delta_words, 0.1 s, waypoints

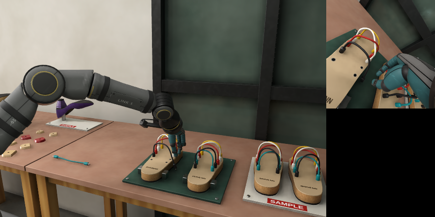R 47 376 834, 4 100 -1, 50 -1 86, 4, tips 13 28 104, 13 52 105, 5 36 62. Base. Camera 454, 0 26 97, 100 1 0

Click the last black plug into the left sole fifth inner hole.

R left 2 down 18 tipleft 1 open 3t500498500i500502501m500500500 B500501500
